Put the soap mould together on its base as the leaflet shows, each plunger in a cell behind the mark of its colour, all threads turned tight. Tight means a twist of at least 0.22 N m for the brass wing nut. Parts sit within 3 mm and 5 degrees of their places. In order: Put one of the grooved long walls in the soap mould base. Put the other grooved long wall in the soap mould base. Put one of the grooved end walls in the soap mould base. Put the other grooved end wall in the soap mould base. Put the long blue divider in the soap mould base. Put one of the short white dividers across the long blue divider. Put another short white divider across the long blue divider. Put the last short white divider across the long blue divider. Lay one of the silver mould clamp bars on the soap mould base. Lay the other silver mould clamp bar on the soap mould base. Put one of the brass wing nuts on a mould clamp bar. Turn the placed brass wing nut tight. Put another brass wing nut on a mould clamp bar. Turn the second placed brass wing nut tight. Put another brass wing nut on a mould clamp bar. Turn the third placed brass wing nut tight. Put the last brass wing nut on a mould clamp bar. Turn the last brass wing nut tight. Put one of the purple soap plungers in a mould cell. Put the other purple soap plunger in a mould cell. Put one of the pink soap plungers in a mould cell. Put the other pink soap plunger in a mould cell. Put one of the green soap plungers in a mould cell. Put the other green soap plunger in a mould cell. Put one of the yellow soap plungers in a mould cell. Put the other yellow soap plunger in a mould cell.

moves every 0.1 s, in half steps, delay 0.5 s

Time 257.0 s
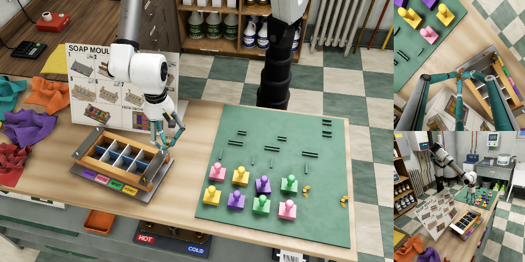C550 R460697405501600500400501499010t500488700i509505701m490507701e467572480

hold
hold
hold
hold
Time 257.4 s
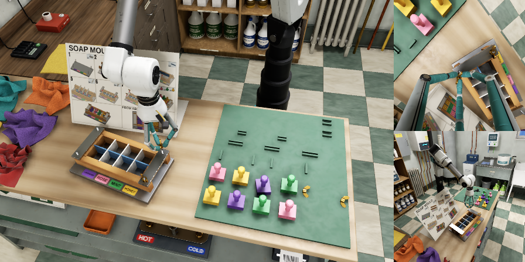C550 R455701408500600500400500497010t500488700i509505701m490507701e465575481

hold
R504498500
R505498498
hold
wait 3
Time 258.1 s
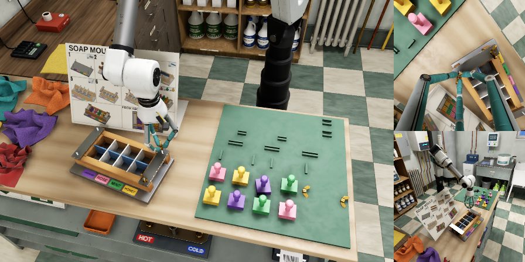C550 R455702408500600500400500497010t500488700i509505701m490507701e465576481

hold
R504502502
R504506502
R504510502
R502510501
R502510501
R502510501
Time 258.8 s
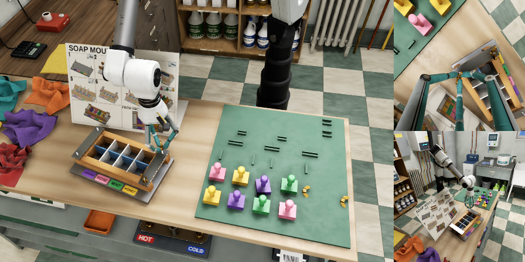C550 R456703407500600500400500497010t500488700i509505701m490507701e465576480

R501512503
R504512502
R504512502
R502510501
